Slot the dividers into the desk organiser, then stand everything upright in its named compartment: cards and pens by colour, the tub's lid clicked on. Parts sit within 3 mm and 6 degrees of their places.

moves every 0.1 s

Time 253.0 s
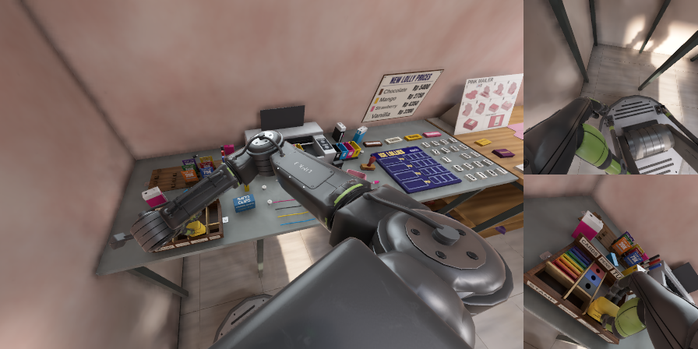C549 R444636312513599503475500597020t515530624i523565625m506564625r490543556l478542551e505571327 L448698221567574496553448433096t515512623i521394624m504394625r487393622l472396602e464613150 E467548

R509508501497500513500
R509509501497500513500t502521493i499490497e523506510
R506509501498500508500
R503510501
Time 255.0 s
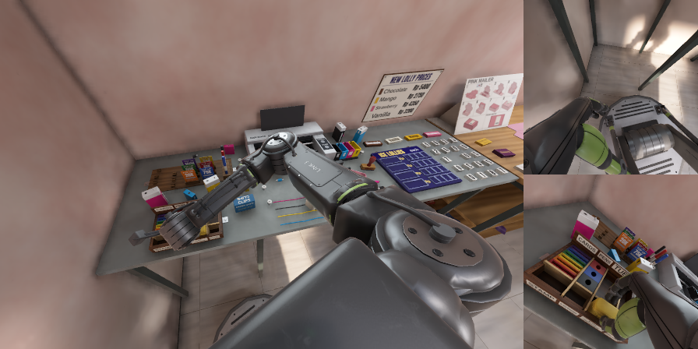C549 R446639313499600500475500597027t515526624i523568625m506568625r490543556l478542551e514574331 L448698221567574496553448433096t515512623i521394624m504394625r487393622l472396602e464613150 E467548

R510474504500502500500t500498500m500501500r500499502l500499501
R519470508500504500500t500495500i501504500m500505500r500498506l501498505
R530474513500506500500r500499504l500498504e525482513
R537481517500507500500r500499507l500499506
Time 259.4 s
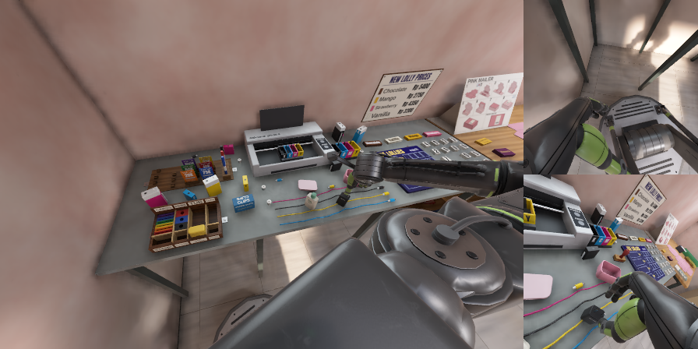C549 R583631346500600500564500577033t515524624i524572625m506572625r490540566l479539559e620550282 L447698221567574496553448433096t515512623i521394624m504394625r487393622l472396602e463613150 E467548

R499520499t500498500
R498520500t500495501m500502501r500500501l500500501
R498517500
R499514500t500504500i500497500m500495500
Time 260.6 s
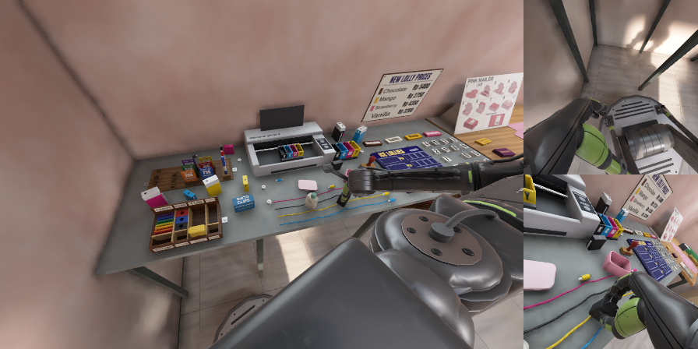C549 R583643346500600500564500577020t516530624i523565625m506564625r490540564l479539558e617551289 L447698221567574496553448433096t515512623i521394624m504394625r487393622l472396602e463613150 E467548

R498495501t502525491i499487496m499486495r500500497l501500498
R499487501i499487496r500500497l500500498e504501490
R498477500r500500497l500500498
R493468499500499500500t502524491m500487494r500500497l500500498
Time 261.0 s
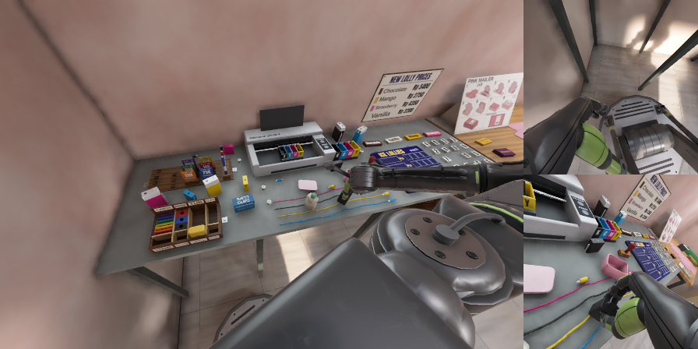C549 R583638346500600500564500577019t516530624i524565625m506564625r490540560l479540555e619552285 L447698221567574496553448433096t515512623i521394624m504394625r487393622l472396602e463613150 E467548

R488463499500498499500t502522492i498489497m500488495l500501498
R480463499500496499500t501521493i498490497r500501498l500501498
R472467499500495499500t501520493m499489495r500501498l500501498
R464474499500493499500t501519494
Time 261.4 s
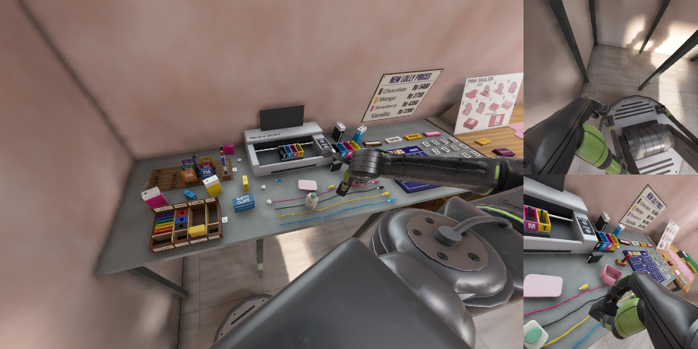C549 R576623346501600500560499580019t516530624i523565625m507564625r490541558l478541552e619551284 L447698221567574496553448433096t515512623i521394624m504394625r487393622l472396602e463613150 E467548

R456480498499491498500i499491498m499490496r499501499l500501499
R452487497499491498500l500501499
R453493498499491498500r500501499
R462497498500493499500t501518494r500502499
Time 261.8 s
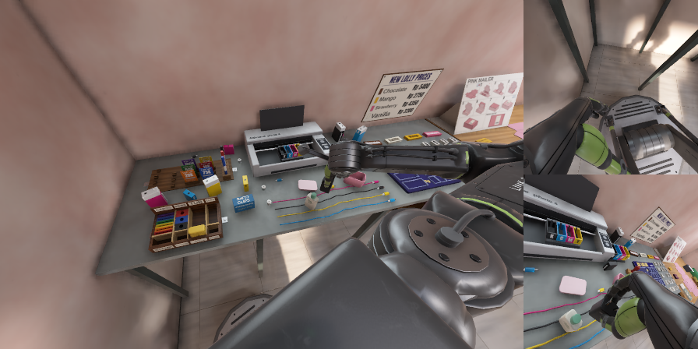C549 R557617345503600500549499587020t516529624i523565625m506564625r490542556l478542551e613553298 L447698221567574496553448433096t515512623i521394624m504394625r487393622l472396602e463613150 E467548

R470499498500494499500t501517495i499492498m499491497
R473500498500495499500
R468500497499494499500t501516495
R458501495499492499500
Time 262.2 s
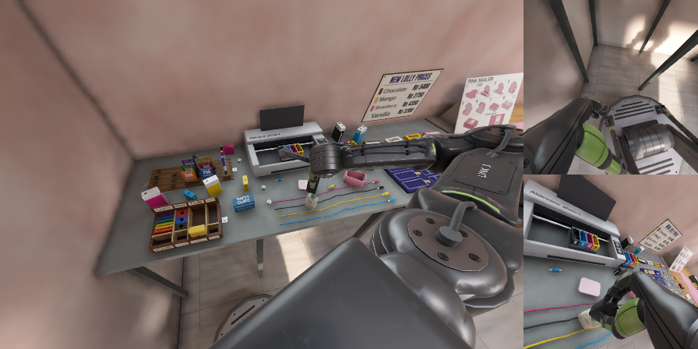C549 R544617344505600500542498591020t516529624i523565625m506564625r490543556l478542551e605556310 L448698221567574496554448433096t515512623i521394624m504394625r487393622l472396602e463613150 E467548

R449502493499490498500t500515496i500493498m500492497
R445502492500489498500e451506543
R444502490500489498500
R445501487499489498500
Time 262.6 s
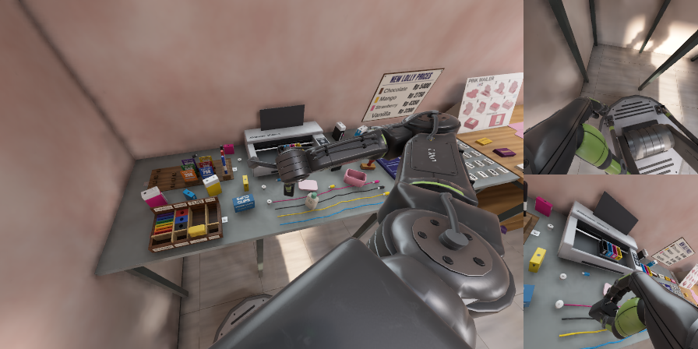C549 R522618340508600500527498596020t515529624i524565625m506564625r490543556l478542551e586558328 L448697221567574496553448433096t515512623i521394624m504394625r487393622l472396602e464613150 E467548

R446502484499489499500t501514496i499494498
R447502483499488499500m500493497
R448502482499488498500e439498517
R447501480499489498500t501516495m500492496e434483514
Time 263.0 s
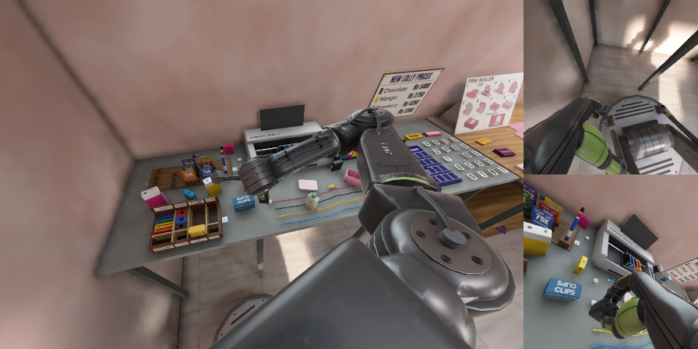C549 R499619333510599500510499599020t515529624i524565625m506564625r490543556l478542551e561561338 L448697221567574496553448433096t515512623i521394624m504394625r487393622l472396602e464613150 E467548

R448501478500489499500t501517495i499493498e432474508
R449502477500489499500t501518494i499492497m499490496e434473501
R450502477499489498500t502521493i499491497m499489496e438482495
R452502477499489498500t502522493i499490497e445496491
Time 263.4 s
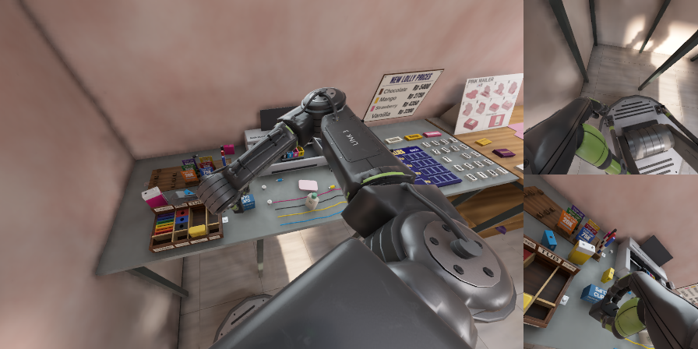C549 R478620324513599502494499600020t515529624i524565625m506564625r490543556l478542551e533551339 L448698221567574496553448433096t515512623i521394624m504394625r487393622l472396602e464613150 E467548

R454505478499490499500t502524491i499489497m500488495e452505489
R458510480499491499500e459507489
R466515484500492499500t502523492
R479517490500495500500t502521493i498490497
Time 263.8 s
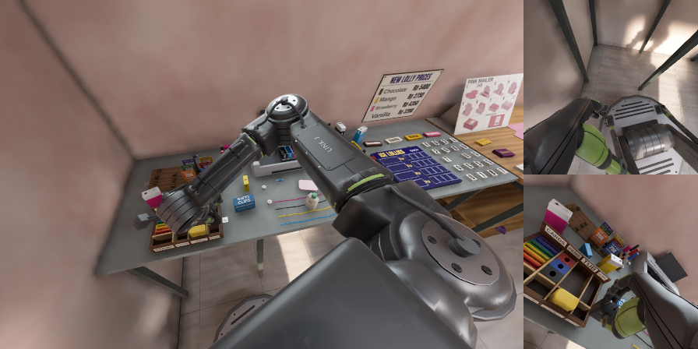C549 R461624316515599503482500598019t515530624i524565625m507564625r490543556l478542551e514554334 L448698221567574496553448433096t515512623i521394624m504394625r487393622l472396602e464613150 E467548

R491514495500498501500t502520493i498491497m499489495
R499507498t502518494m499490496
R501501500t501517494i499492497
hold
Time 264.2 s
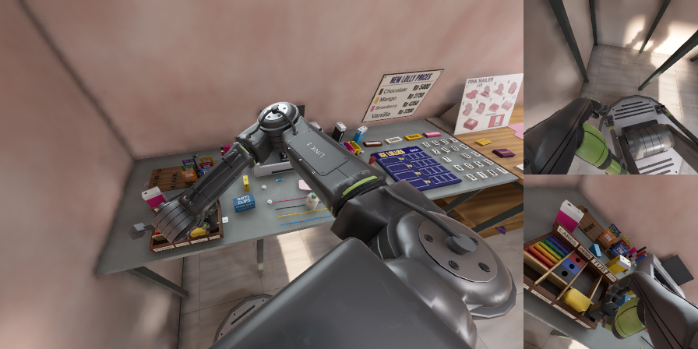C549 R457629314515599504478500598020t515529624i523565625m506564625r490543556l478542551e512557333 L448698221567574496553448433096t515512623i521394624m504394625r487393622l472396602e464613150 E467548

Rt501519494
Rt502523492i499490497m499488495
Rt502525491i498488497m499487495
R502499500t503526490i498487496m499486494
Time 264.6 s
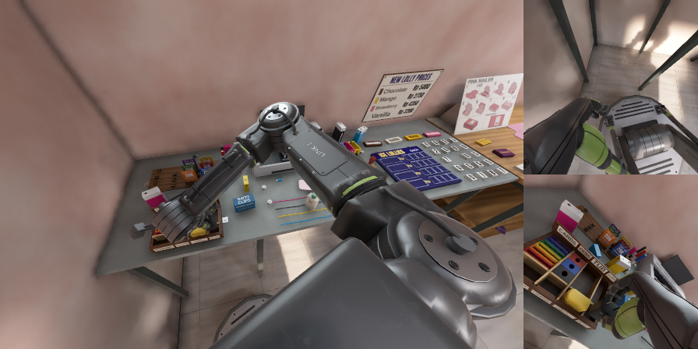C549 R457629314515599504478500598019t515530624i524564625m506564625r490543556l478542551e512557333 L448698221567574496553448433096t515512623i521394624m504394625r487393622l472396602e464613150 E467548

R503499500
hold
Rt502524492i499488497m500487495
Rt502522493i499489497m500488496
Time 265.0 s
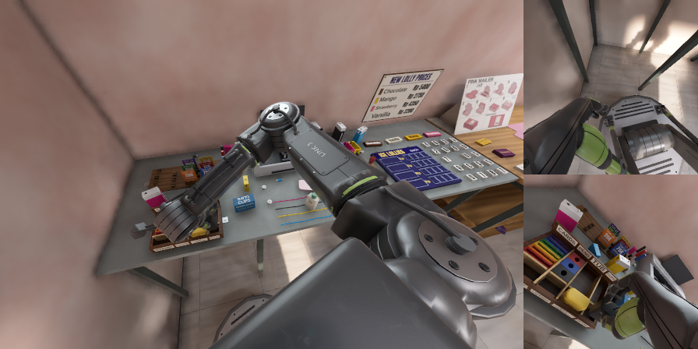C549 R458629314515599504479500598019t515530624i523564625m506563625r490543556l478542551e512557333 L448698221567574496553448433096t515512623i521394624m504394625r487393622l472396602e464613150 E467548

Rt501520494i499490497m500489496
R501501500500498500500t501518494i499492497m499491496
R501503500500497500500t501514496i499494498m499492497
R502504501500496501500t501511497i499495499m499494498
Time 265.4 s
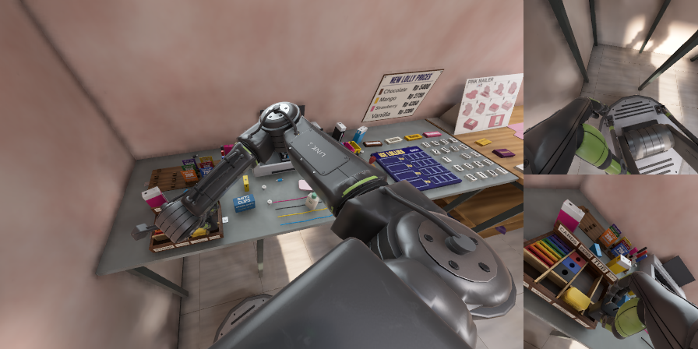C549 R458629315515599504477500597020t515529624i524564625m506564625r490543556l478542551e513557333 L448698221567574496553448433096t515512623i521394624m504394625r487393622l472396602e464613150 E467548

R502504501500496501500t501512497m500493497
R502504500500497500500t501514496i499494498
R501505500
R500505500
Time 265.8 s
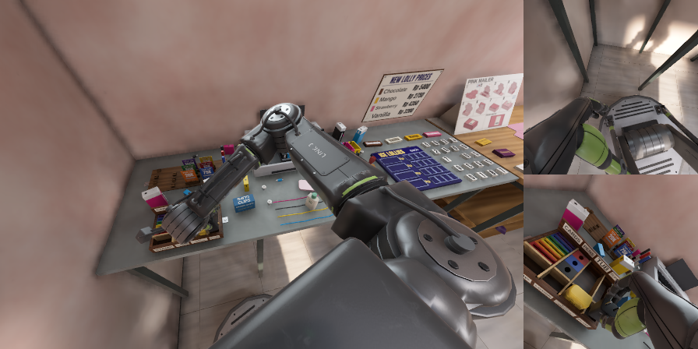C549 R458632315514599505472500596020t515529624i523565625m506564625r490543556l478542551e513558334 L448698221567574496553448433096t515512623i521394624m504394625r487393622l472396602e464613150 E467548

R500504500t501517495i499493498m499491496
R498503501t501520493i499490497m499489495
R496502502t501522492
R496502502500500501500t502523492i499489497m500488495
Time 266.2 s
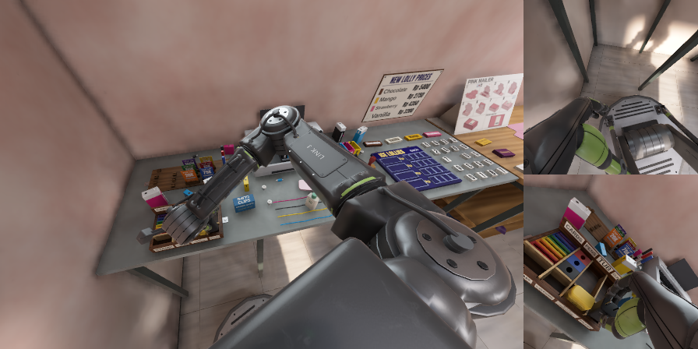C549 R457634315514599505472500596020t515529624i523564625m506563625r490543556l478542551e513559333 L448698221567574496553448433096t515512623i521394624m504394625r487393622l472396602e464613150 E467548

R498503501t502524492
R502505500499500503500i499488497
R505505500498500507500t502523493i499489497e512501505
R508506500498500510500t501520493i499491497m499489496
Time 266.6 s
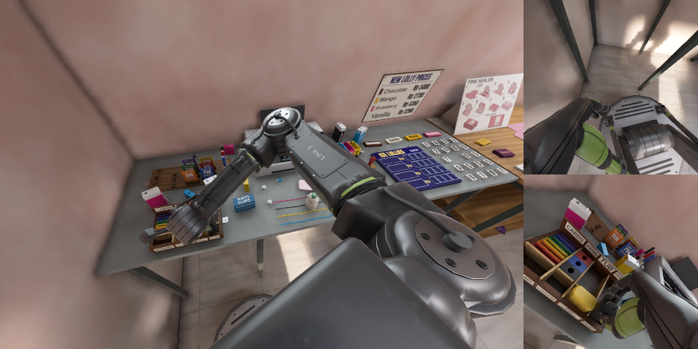C549 R457636315511599504472500596019t515529624i524564625m506563625r490543556l478542551e515560334 L448698221567574496553448433096t515512623i521394624m504394625r487393622l472396602e464613150 E467548

R508506501498500511500t501518495i498492498m499491497
R507509500498500508500t501514496i499494498m500492497
R504512501t501513496i499495498m500493497
R501510500t501511497
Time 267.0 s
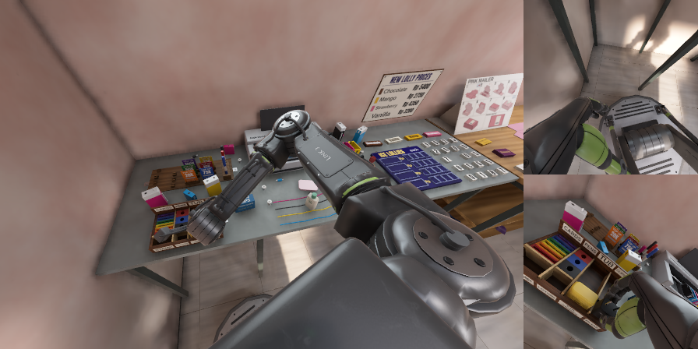C549 R459640315498600501472499596020t515529624i524564625m507564625r490543556l478542551e521564336 L448698221567574496553448433096t515512623i521394624m504394625r487393622l472396602e464613150 E467548

Ri499495499m499494498
Rt501515496i499494498m499492497
Rt501520494i499491498m499490496
Rt501519494
